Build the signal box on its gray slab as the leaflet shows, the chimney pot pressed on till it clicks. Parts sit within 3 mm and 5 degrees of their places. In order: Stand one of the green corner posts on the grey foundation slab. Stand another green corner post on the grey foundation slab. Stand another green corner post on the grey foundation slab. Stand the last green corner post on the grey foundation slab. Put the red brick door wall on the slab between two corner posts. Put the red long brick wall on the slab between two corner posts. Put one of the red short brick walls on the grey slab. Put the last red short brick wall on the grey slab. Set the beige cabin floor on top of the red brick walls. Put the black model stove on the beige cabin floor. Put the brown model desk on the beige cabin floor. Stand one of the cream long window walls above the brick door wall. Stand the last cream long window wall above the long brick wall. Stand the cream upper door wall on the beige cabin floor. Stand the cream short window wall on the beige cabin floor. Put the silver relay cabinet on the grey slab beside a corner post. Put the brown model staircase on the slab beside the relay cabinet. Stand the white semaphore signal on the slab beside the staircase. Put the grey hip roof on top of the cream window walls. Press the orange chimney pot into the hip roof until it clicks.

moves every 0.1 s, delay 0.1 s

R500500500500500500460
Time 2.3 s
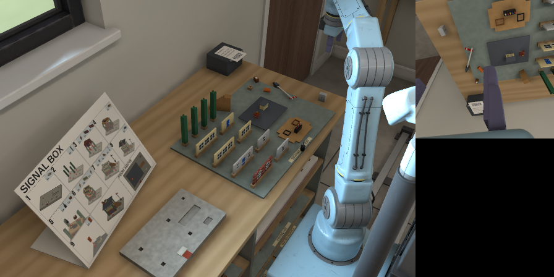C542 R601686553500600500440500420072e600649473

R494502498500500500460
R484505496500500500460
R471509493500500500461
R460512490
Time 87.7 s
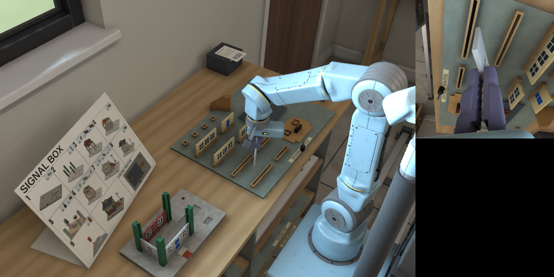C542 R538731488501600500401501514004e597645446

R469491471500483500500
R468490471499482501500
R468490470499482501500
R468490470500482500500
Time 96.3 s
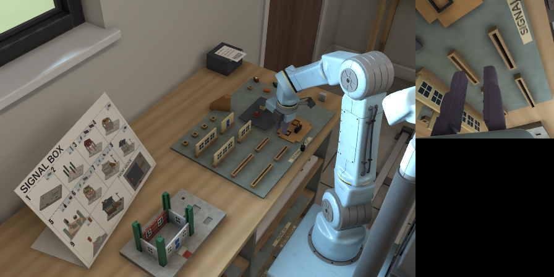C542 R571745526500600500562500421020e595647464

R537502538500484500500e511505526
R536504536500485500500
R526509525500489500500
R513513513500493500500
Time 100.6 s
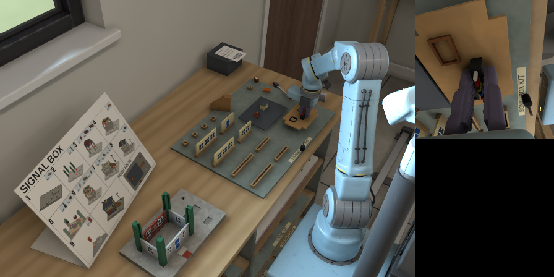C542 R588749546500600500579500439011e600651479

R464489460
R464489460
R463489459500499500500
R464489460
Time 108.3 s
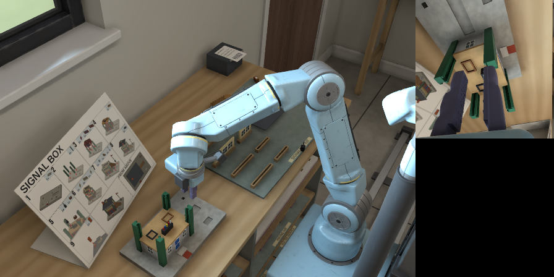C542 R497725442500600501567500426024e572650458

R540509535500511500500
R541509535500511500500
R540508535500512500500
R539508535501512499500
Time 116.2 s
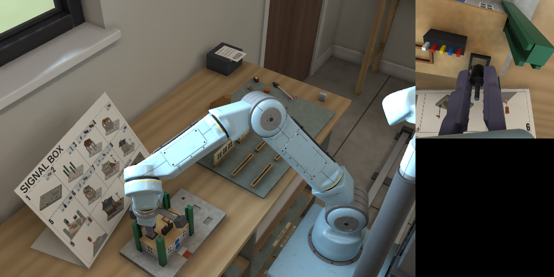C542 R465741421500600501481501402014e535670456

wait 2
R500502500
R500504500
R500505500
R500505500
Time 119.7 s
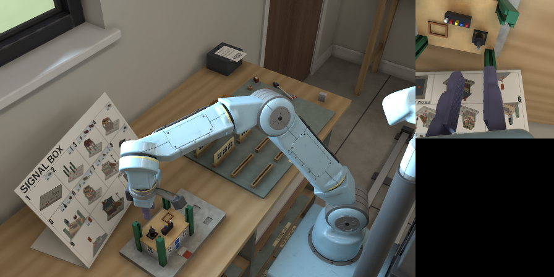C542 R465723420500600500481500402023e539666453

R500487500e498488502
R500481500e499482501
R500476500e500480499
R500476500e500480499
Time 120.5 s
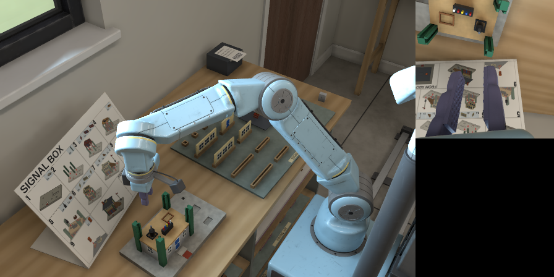C542 R465706420500600500481500402023e539651453

R500482500e499481500
R500481500e499481500
R500480500e500480500
R500480500e499480500
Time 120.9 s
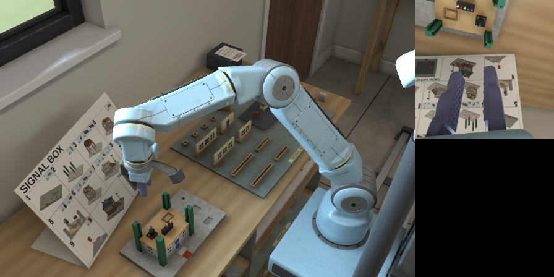C542 R465698420500600500481500402023e539642453

R500481500e499480500
R500481500e499480500
R500484500e499481500
R500490500e499485500
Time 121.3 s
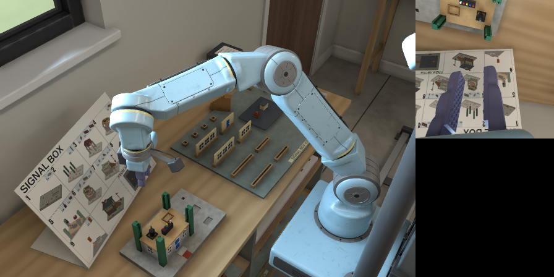C542 R465690420500600500481500402023e539635454

Re499493500
hold
hold
hold
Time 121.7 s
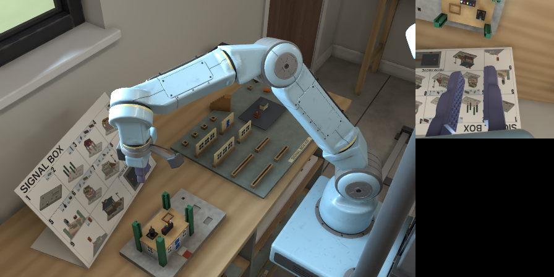C542 R465688420500600500481500402023e539632454

hold
B500498500
B500488500
B500473500
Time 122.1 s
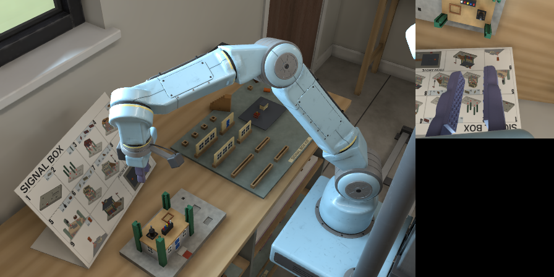C542 R465688420500600500481500402023e539632454

B500460500
R501499502 B500456500
B500464500
B500480500
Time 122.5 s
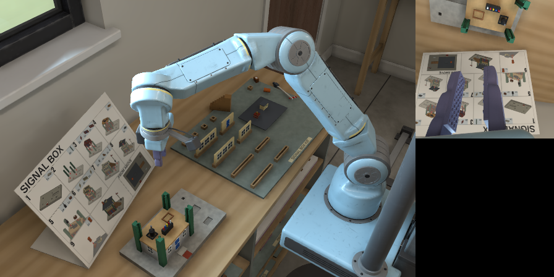C542 R476687436500600500481500402023e550632469

hold
hold
hold
hold
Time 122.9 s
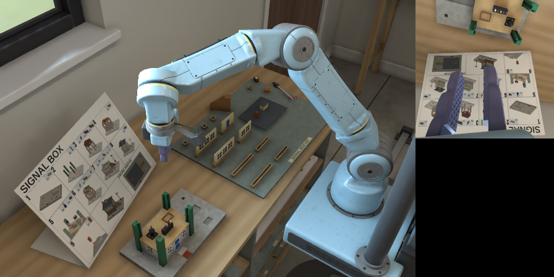C542 R477688436500600500481500402023e551632470

hold
hold
R504503509500499500507
R508507520500498500500
R513510532500497500500
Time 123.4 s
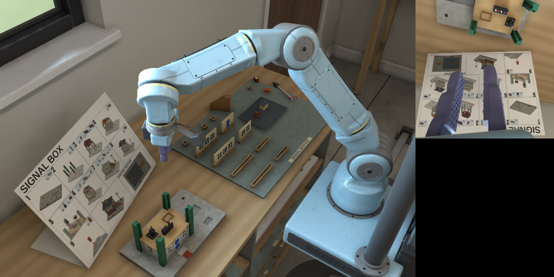C542 R478689439500600500482500402030e553630472

R517513541500496500500
R520515546500496500500
R520515547500496500500
R520515548500496500500
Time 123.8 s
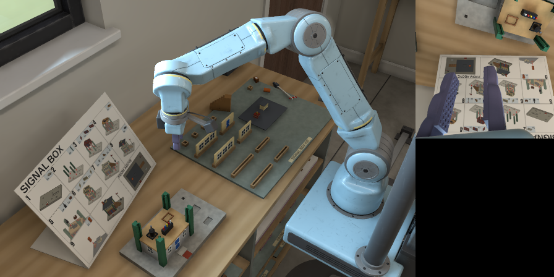C542 R486695457500600500487500401030e563625481

R520515548500495500500
R520515548500495500500e518496520
R519516547500496500500e517498520
R519516549501496500500e516498518
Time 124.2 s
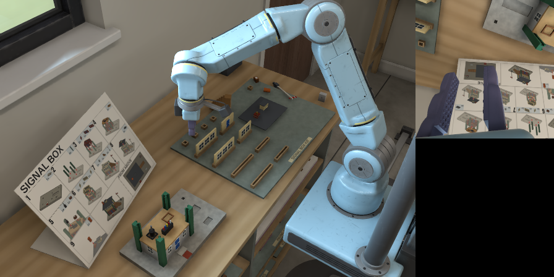C542 R495702477500600499495499400030e572623489

R520516548501495500500
R520515547500495500500
R520515547500496500500
R519516548501496500500
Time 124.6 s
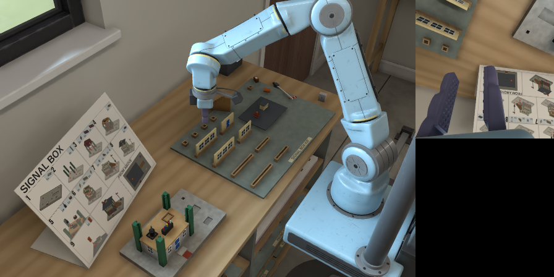C542 R504709498500600500502500400030e578623497

R520516548501496499500
R520516549500496500500
R520516548500496500500
R520516547500496500500e511510525
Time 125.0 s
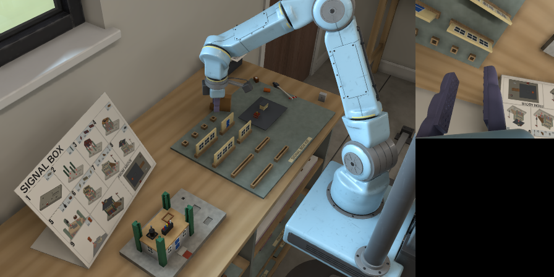C542 R513716520500600500508500400030e583626506

R519516547500496500500e511511526
R520516549500495500500e510512526
R520516548501495500500e510513525
R520516547501496500500
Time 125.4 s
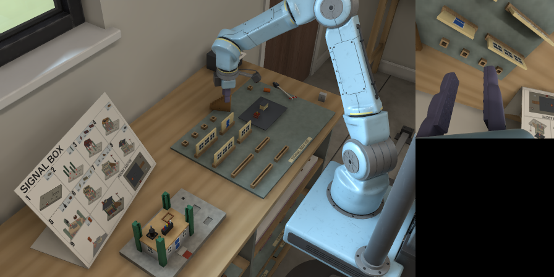C542 R522723540500600499515499401030e588631517

R520516547500496500500
R520516548500496500500
R519516547500496500500
R520516547501496500500
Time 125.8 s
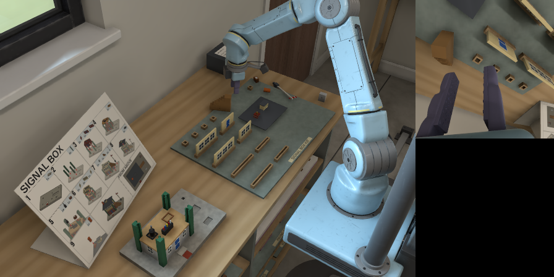C542 R531730561500600499522499402030e592638528

R520516547501496500500
R520516547500496500500
R520516548500496500500
R521517548501495500500e510528525
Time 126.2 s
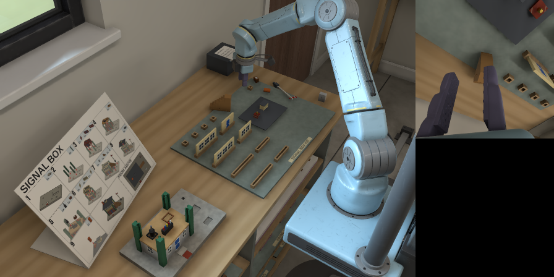C542 R539736579501600500527499404030e595645536

R520516547501495500500
R520516548500496500500
R520516548500496500500
R520517546500496500500
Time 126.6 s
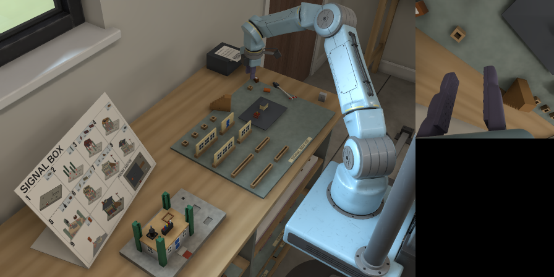C542 R548743600501600500534499406030e598658546

R518516541501496500500
R512517528
R507517515
R502510506500499500500
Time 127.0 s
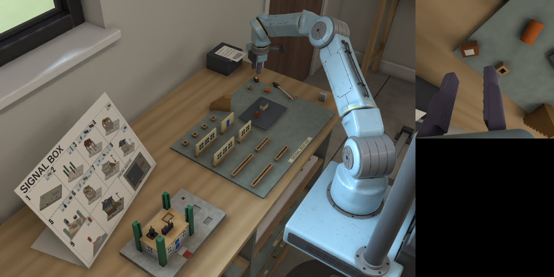C542 R556751618501600500539500408030e598674554

R500503502
hold
hold
hold
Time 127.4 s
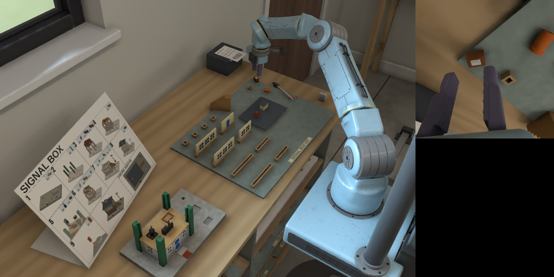C542 R556753619501600500540500408030e598675554

R500508499500502500500
R500516498500504500500
R500520499500504500500
R500517500
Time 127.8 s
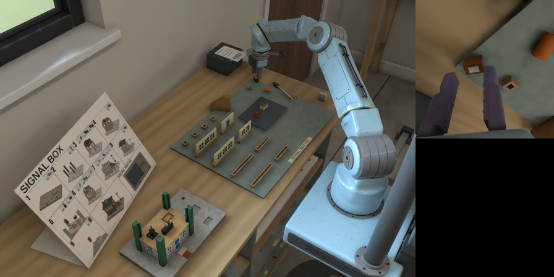C542 R556759618501600500536500407030e598677555

R499510501
R499504501
R499500501
hold
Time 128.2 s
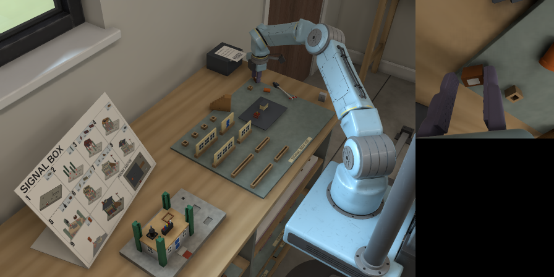C542 R556761619501600500535500406030e597679556

R500500500500500500483
hold
hold
hold
hold
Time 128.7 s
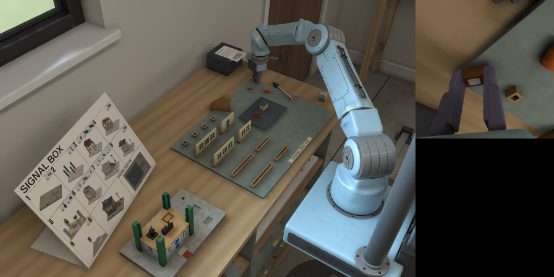C542 R556761619501600500535500406021e597679556

hold
R500500500500500500490
hold
hold
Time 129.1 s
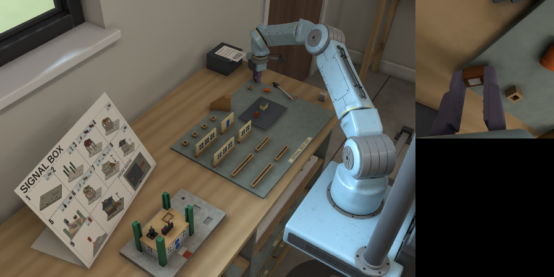C542 R556761619501600500535500406021e597679556

hold
hold
R500489500
R500478500
R499468498e504483494
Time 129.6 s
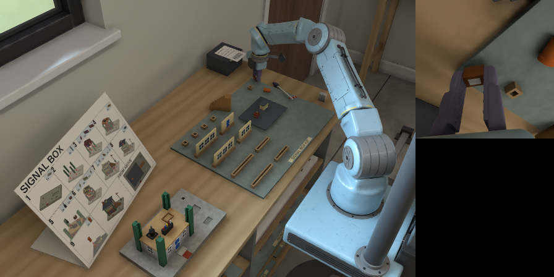C542 R556756619501600500535500406021e597677555

R498465495500501500500
R493466483500503500500
R487472470500504500500
R482482459500506500500
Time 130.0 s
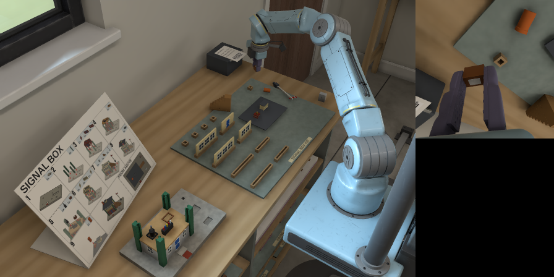C542 R553744613500600500533500405021e598668552

R479491453500507500500
R477494450499508500500
R478495450499508500500e495475481
R478495449500508500500
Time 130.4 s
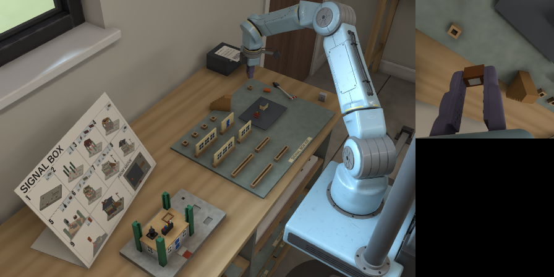C542 R544740593501600500522500402021e597654543

R478494449500507500500
R477494449500507500500
R478495450499508500500
R479495450499508500500
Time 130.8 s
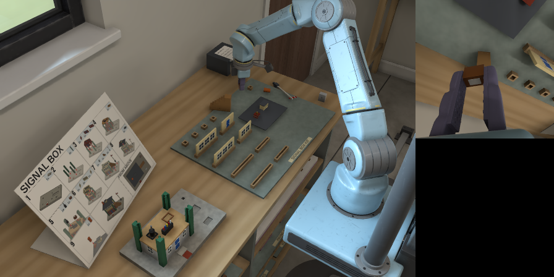C542 R533737568501600500509500400021e590642531

R478495449500508500500
R478494449500508500500e487486478
R478495449500507500500
R478495450500507500500
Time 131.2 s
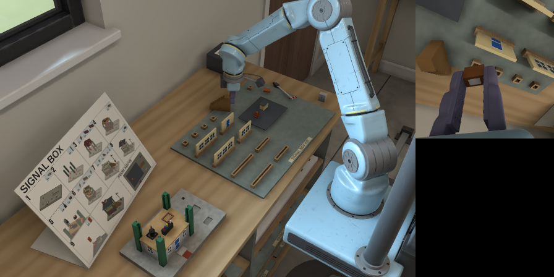C542 R523735546501600501497501400021e584635521

R477495448499508500500
R478495449499508500500
R479495450500507500500
R478494449500508500500
